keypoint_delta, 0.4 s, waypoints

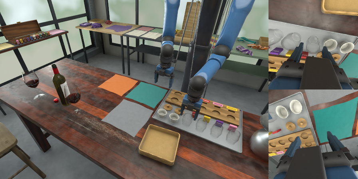R 183 549 822, 0 100 0, -80 0 60, 94. L 307 636 617, 0 100 0, -86 0 51, 67. Base. Camera 724, -1 59 81, 100 1 0

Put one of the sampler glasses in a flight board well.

R500500500 L501548500500500499500500499
